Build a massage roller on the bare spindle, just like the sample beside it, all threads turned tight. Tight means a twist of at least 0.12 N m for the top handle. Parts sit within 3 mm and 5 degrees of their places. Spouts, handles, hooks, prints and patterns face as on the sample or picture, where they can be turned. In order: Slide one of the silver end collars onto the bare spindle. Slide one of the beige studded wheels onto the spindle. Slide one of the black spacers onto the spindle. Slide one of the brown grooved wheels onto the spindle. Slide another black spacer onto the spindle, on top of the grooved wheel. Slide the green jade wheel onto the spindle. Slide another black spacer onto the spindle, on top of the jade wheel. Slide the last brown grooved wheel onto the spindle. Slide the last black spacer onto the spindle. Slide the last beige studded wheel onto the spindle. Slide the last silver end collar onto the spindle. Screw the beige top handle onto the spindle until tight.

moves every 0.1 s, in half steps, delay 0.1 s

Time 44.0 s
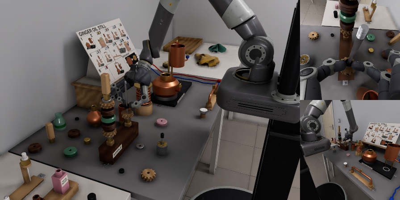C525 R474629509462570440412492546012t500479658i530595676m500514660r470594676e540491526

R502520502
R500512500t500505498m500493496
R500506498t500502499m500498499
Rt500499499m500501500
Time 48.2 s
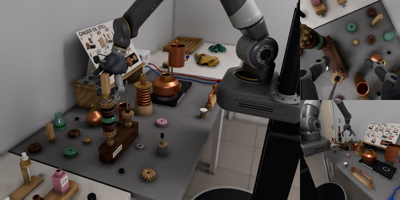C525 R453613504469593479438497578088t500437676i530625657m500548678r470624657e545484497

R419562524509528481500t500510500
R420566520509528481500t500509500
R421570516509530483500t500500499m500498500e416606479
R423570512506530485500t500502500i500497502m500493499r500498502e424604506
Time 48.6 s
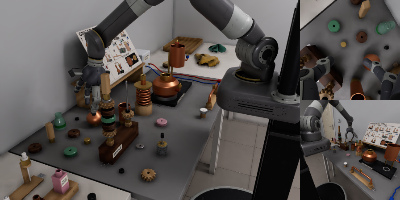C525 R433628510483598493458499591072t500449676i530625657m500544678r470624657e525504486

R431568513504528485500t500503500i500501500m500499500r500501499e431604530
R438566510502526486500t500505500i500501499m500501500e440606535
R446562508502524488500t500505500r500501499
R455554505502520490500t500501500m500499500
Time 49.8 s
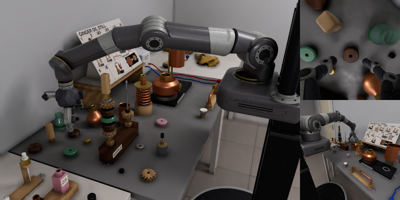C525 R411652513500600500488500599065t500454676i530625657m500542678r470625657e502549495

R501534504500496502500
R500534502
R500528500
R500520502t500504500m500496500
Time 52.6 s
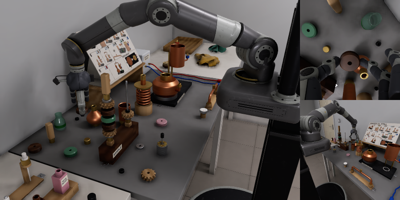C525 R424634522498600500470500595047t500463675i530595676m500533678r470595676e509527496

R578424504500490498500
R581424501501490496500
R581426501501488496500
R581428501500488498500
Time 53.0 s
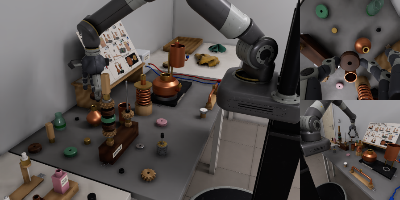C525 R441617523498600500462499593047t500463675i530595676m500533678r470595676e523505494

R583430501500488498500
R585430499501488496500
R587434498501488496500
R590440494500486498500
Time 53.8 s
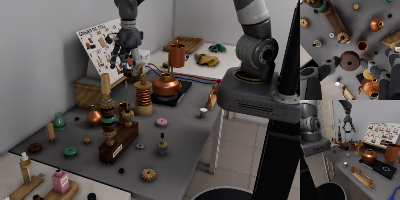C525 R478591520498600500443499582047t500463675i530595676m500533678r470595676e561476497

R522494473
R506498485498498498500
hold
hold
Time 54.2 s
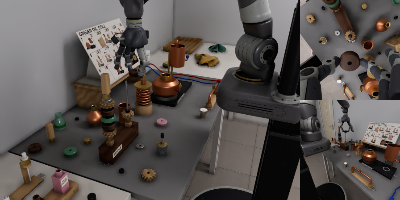C525 R483590515499600500439500579047t500463675i530595676m500533678r470595676e568473497

hold
R489500492500500498500
R477500482
R466502472
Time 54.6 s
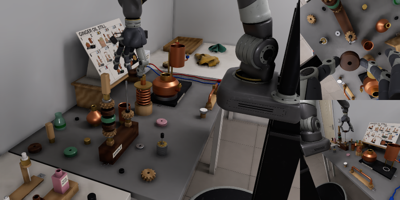C525 R481590514500600500439500579047t500463675i530595676m500533678r470595676e567474497

R464506470
R471510479
R481514489e478510482
R493516495e486506488
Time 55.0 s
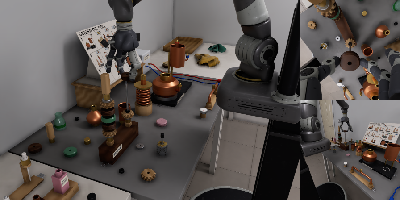C525 R474592509501600500439501579047t500463675i530595676m500533678r470595676e561476494

R499514496
R500512500500500502500
R502510502499500504500
R502512502495500507500
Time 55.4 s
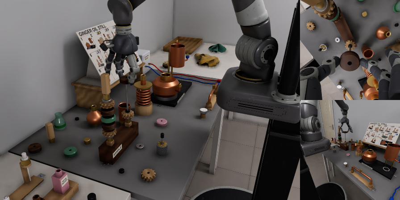C525 R474594508500600500439500579047t500463675i530595676m500533678r470595676e558477492

R504514503490500513500
R505518505487500518500
R506520503484500522500
R506522503482500523500
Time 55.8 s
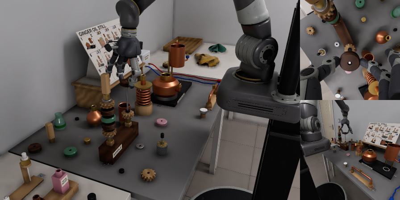C525 R474599509489599492439500579047t500463675i530595676m500534678r470595676e561476495

R504524503482500525500
R504526503482500525500
R506526503482500523500
R506526503482500523500
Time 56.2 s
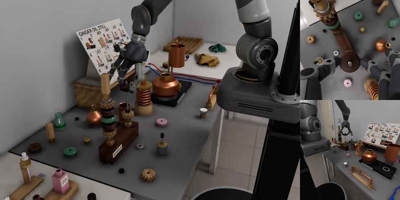C525 R475603509474594480439500579047t500463675i530595676m500534678r470595676e565474501

R506526503482500523500
R505526505480500523500
R503526505480502523500
R502534502484502522500
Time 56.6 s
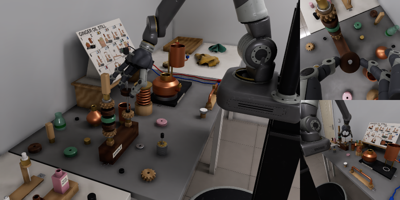C525 R476609509459585468439500579047t500464675i530595676m500533677r470595676e563475507

R502542502487500518500
R502554502492500511500
R500560502
R500550500
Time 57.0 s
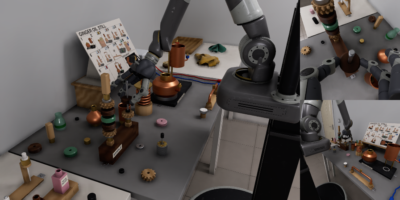C525 R476620510448576460439500579047t500463675i530595676m500533678r470595676e554479514

R500532500
R500518500500500502500
R500512500
hold
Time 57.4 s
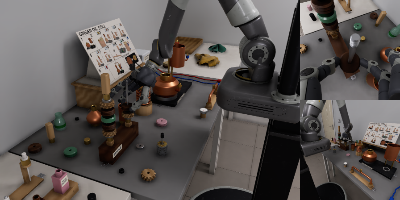C525 R476627510448576460439500579047t500463675i530595676m500533677r470595676e547484516

R500502500
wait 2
Rt500508499i500502499m500485497r500501500
Rt500494505i500509495m500502504r500509496
Rt500468507i500517491m500524506r500517491
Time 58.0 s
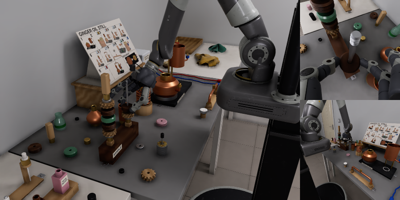C525 R476627510448576460439500579047t500463676i530596676m500533678r470596676e546485517

Rt500454502i500522487m500546502r500517490
Rt500456497i500519487m500550497r500516489
Ri500513490m500533494r500515489
Rt500486496m500515496
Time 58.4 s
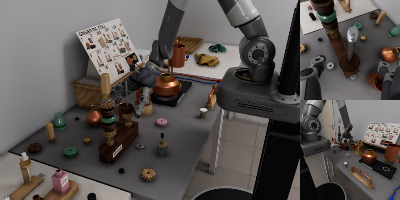C525 R476627510448575460439500579140t500418680i530620662m500582681r470616664e546485517

Rt500492497
Rt500494497
R500496500500504498500t500505499i500501499m500492500
R498490500502508498500t500510499m500488500
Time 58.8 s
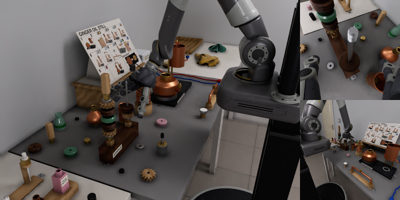C525 R476627510448575460439500579152t500409677i530624658m500590678r470624657e546485517

R496484497503514496500t500510499m500490499
R494478497501522492500t500509499m500490499
R492474497500528488500t500508500m500489500
R490474496496532487500t500507500m500488500
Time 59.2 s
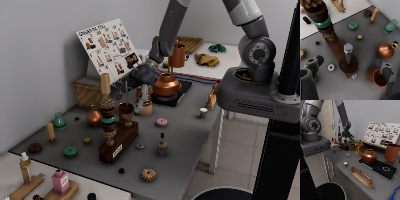C525 R475624509446578467449501586132t500420676i530625657m500576678r470624657e550481513

R493478495496534487500t500507500m500488500
R495484493496534485500t500507500m500489500
R501492492498534486500t500507500m500488500
R507502491502534486500t500508499m500488500
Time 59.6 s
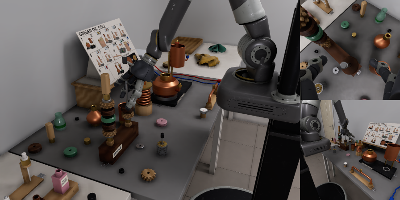C525 R473619508448583480476508597106t500430676i530625657m500559678r470624657e557477508

R516510486506530485500t500509500m500488499
R521518485508526485500t500509500m500488493
R525524484510524485500t500509500m500488487e497502491
R532532475514524486500t500510499m500488484e489506502
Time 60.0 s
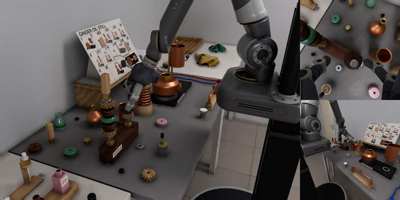C525 R476621506454588494497506600084t500438676i530625657m500545676r470624657e560476503

R538536467517526484500t500510500m500489489
R536542453516526486500t500509498m500490495
R532546438518524491500t500512490m500491499
R520544426517522497500t500512486m500494500
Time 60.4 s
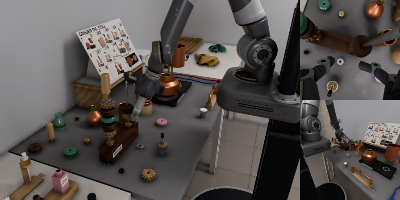C525 R485630498465592514519492598055t500451675i530625657m500529660r470624657e555478500

R505544416510522502500t500512485
R490546407505520507500t500510490
R477548403502516511500t500508495
R471546404500514512500t500506499
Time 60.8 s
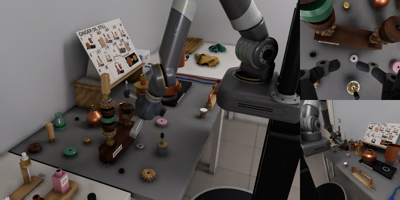C525 R485640479465590526534486593035t500467658i530625657m500524660r470624657e545486484

R466546410498512512500t500505501
R460546417496510512500t500505501
R461542427498508510500t500503500
R466534444499506508500
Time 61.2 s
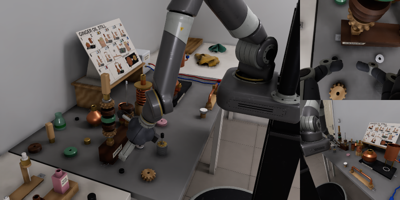C525 R477651459460587529544490589029t500473658i530625657m500524660r470624657e536499468

R478524462499504506500
R485514479
R493506493
R498500498498500502500
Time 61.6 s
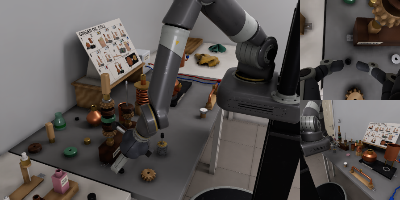C525 R472656452458586530547491588028t500473658i530625657m500524660r470624657e532507461

hold
hold
R499512506
R497526508502498500500
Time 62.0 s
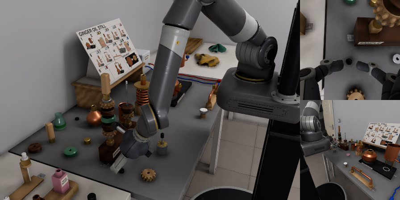C525 R472656452458586530547493588028t500473658i530625657m500524660r470624657e532507461

R497534506
R500534502
R502526502
R500518500t500503500m500495500
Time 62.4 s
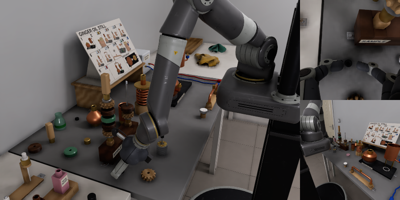C525 R472663453458585530546492588028t500473658i530625657m500524660r470624657e530512458

R500514500t500504500e490512500
R500510500t500504500m500495500
Rt500504500m500494500
R502502500t500503500m500495500
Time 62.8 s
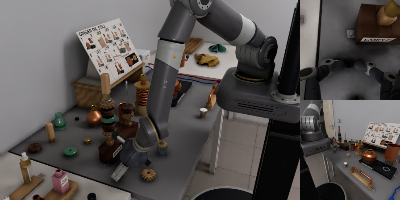C525 R472666453457585530546492588019t500477658i530625657m500519660r470624657e528515457

Rt500503500m500494500
Rt500499500m500499499
Rt500500499i500498502m500497498r500499501
Rt500502499i500495504m500495497r500495504
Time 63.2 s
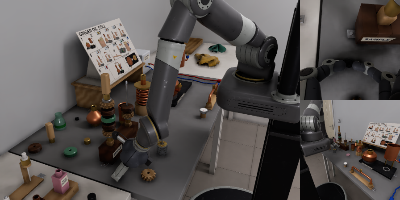C525 R472666453457585530546492588014t500478658i530625657m500516661r470624657e528515457

Rt500502499i500494505r500493506
Rt500503499i500494505m500495498r500493506
Ri500492506r500492506
Rt500504499
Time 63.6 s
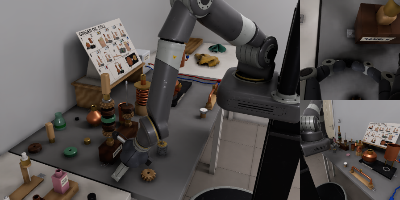C525 R472666453458585530546491588013t500478657i530618663m500514659r470622660e528515457

Ri500494504r500492506
Ri500495503r500492506
R498500500
R500488502
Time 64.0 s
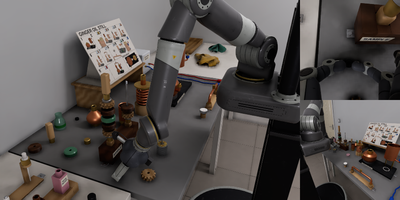C525 R472666453458585531546491588012t500479658i530610668m500514660r470620661e528515457

R501474504i500498501r500492506
R508454515i500497502m500495497r500492505
R514436527t500504498i500494504m500494497r500492505
R520424540i500494504m500495498r500492505
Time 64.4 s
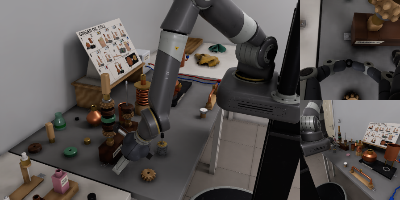C525 R473658455458585530546492588012t500479658i530607670m500514660r470610668e530510460

R525420548t500503499i500497502
R522420556500502500500
R519420560t500504498i500498501m500494497r500496502
R514422563i500496502m500493497r500495503
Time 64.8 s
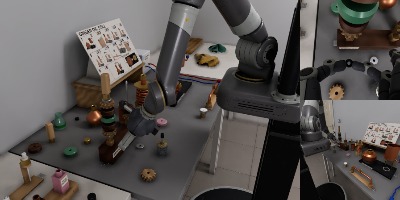C525 R478642465457585530546493588012t500479658i530603672m500514660r470604672e540494471

R510422562502504498500t500505498i500495502r500494503
R506422564i500495502m500492496r500494503
R504424565500504500500i500496502
R502424565500506500500i500497501r500497501
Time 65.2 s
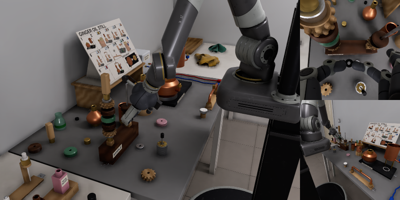C525 R480623481458585531548492587012t500479658i530597675m500514661r470597675e553481484

R502422565i500498501
R502422563502506500500
R502426561
R501436555500504498500
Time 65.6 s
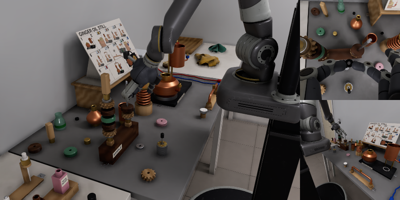C525 R481607493459585532551492586012t500479658i530595676m500514661r470595676e569473495

R499446546500504498500t500504498i500499500
R497462534t500505498
R499478522502502500500t500503498m500494497
R498490512t500502499i500505498m500496498r500504498
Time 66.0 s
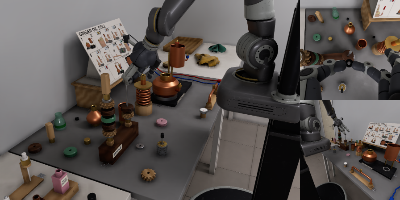C525 R481595504460586533553492584012t500479658i530594676m500514661r470595676e580470499

Ri500508496r500508497
Ri500509496r500509496
Ri500507496r500507496
R498500502
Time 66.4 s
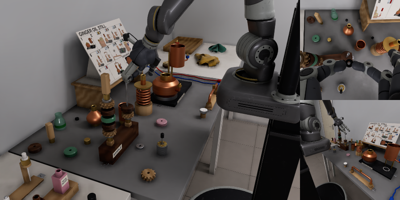C525 R480594505460585534553492584012t500479658i530601673m500515661r470602673e580470499

R489500508i500503498r500503498
R477502515
R475510514
R480514513
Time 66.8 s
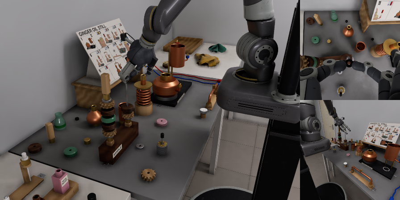C525 R477595507460585534553492584012t500479658i530606670m500515661r470606670e578470499

R489516508
R498514502
R500514500500500502500
R500516500
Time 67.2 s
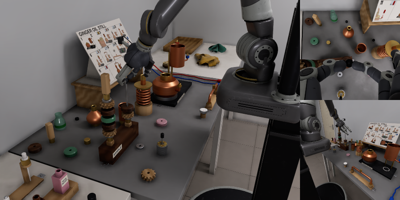C525 R475598508460585534553492584012t500479658i530606670m500515661r470606670e574471499

R500528500501500504500
R502542500503500507500
R502558498505500509500e458516473
R502570500507500509500t500503498i500501500m500495497e447524453
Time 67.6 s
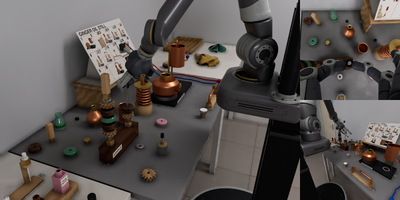C525 R475606509457583535554493584012t500479658i530606670m500515661r470606670e569473498

R500572498507498509500i500498501m500494497r500498501
R502568498t500504498i500495503m500493497r500495503
R502552500502500502500i500492504m500492496r500493504
R502534500i500493504m500493496r500493504
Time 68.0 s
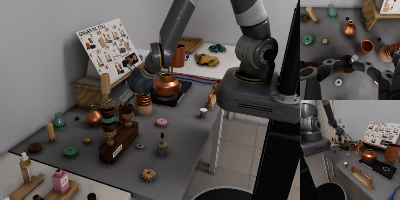C525 R475621508453580537554492584012t500479658i530603672m500514661r470603672e557479489

R502520498t500502499i500497502m500496498r500497502
R502512500i500501500r500501499
R500506502t500501499m500499499r500502499
Rt500499500m500501500
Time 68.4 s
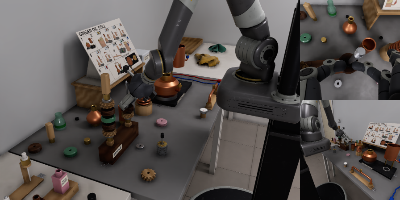C525 R475625508453579538554492584012t500479658i530599674m500514661r470599674e552481487

R500502500t500498500m500502500
Rt500496500m500504500
Rt500495500m500505500
Rt500494501i500511493m500506500r500510494
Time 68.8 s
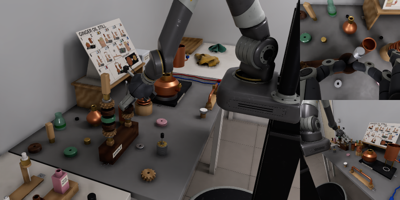C525 R475625508453580538554492584017t500477657i530600674m500517660r470601673e552482487

Ri500516490r500516490
Ri500516489r500516489
Rt500497501i500513490r500513490
Rt500496501i500509493m500502500r500509493
